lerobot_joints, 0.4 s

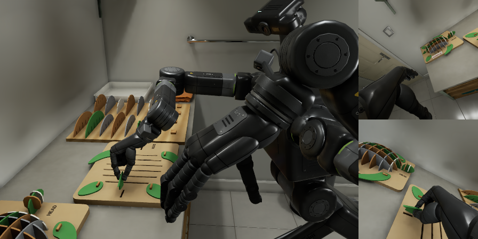R joints 103 14 -94 99 51 -85 108, 555 35 877, 12 18 -98, 96 -28 7, 0, tips 15 40 125, 16 54 126, 6 45 65, -10 42 57, -22 41 52. L joints 25 95 30 104 96 -97 16, 378 472 1109, 0 0 -100, -100 0 0, 96, tips 15 12 123, 21 -106 124, 4 -106 125, -13 -107 122, -28 -104 102. Torso joints 185. Base. Camera 454 799 1362, -9 -92 -38, -100 10 -1
{"right_j1.pos": 103.0, "right_j2.pos": 14.3, "right_j3.pos": -94.1, "right_j4.pos": 99.0, "right_j5.pos": 50.7, "right_j6.pos": -85.1, "right_j7.pos": 107.8, "right_grip.pos": 0, "right_thumb_x.pos": 15.1, "right_thumb_y.pos": 39.8, "right_thumb_z.pos": 124.6, "right_index_x.pos": 16.2, "right_index_y.pos": 54.2, "right_index_z.pos": 125.6, "right_middle_x.pos": 6.3, "right_middle_y.pos": 44.7, "right_middle_z.pos": 64.5, "right_ring_x.pos": -10.3, "right_ring_y.pos": 42.3, "right_ring_z.pos": 57.4, "right_little_x.pos": -21.6, "right_little_y.pos": 41.1, "right_little_z.pos": 52.3, "left_j1.pos": 24.5, "left_j2.pos": 94.7, "left_j3.pos": 30.5, "left_j4.pos": 103.6, "left_j5.pos": 96.4, "left_j6.pos": -97.5, "left_j7.pos": 16.1, "left_grip.pos": 100, "left_thumb_x.pos": 15.0, "left_thumb_y.pos": 12.0, "left_thumb_z.pos": 123.1, "left_index_x.pos": 21.1, "left_index_y.pos": -105.6, "left_index_z.pos": 124.2, "left_middle_x.pos": 4.0, "left_middle_y.pos": -106.2, "left_middle_z.pos": 125.3, "left_ring_x.pos": -12.6, "left_ring_y.pos": -106.9, "left_ring_z.pos": 121.5, "left_little_x.pos": -28.2, "left_little_y.pos": -104.4, "left_little_z.pos": 102.2, "t1.pos": 184.7, "forward.pos": 0.0, "left.pos": 0.0, "turn_left.pos": 0.0}

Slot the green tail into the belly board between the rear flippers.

{"right_j1.pos": 102.1, "right_j2.pos": 14.5, "right_j3.pos": -94.6, "right_j4.pos": 98.8, "right_j5.pos": 49.8, "right_j6.pos": -84.2, "right_j7.pos": 107.6, "right_grip.pos": 0, "right_thumb_x.pos": 16.2, "right_thumb_y.pos": 47.2, "right_thumb_z.pos": 122.0, "right_index_x.pos": 17.6, "right_index_y.pos": 46.3, "right_index_z.pos": 122.8, "right_middle_x.pos": 6.3, "right_middle_y.pos": 44.6, "right_middle_z.pos": 64.3, "right_ring_x.pos": -10.5, "right_ring_y.pos": 42.5, "right_ring_z.pos": 57.2, "right_little_x.pos": -21.2, "right_little_y.pos": 41.1, "right_little_z.pos": 52.3, "left_j1.pos": 24.5, "left_j2.pos": 94.7, "left_j3.pos": 30.5, "left_j4.pos": 103.6, "left_j5.pos": 96.4, "left_j6.pos": -97.5, "left_j7.pos": 16.1, "left_grip.pos": 100, "left_thumb_x.pos": 15.0, "left_thumb_y.pos": 12.0, "left_thumb_z.pos": 123.1, "left_index_x.pos": 21.1, "left_index_y.pos": -105.6, "left_index_z.pos": 124.2, "left_middle_x.pos": 4.0, "left_middle_y.pos": -106.2, "left_middle_z.pos": 125.3, "left_ring_x.pos": -12.6, "left_ring_y.pos": -106.9, "left_ring_z.pos": 121.5, "left_little_x.pos": -28.2, "left_little_y.pos": -104.4, "left_little_z.pos": 102.2, "t1.pos": 184.7, "forward.pos": 0.0, "left.pos": -0.1, "turn_left.pos": 0.0}
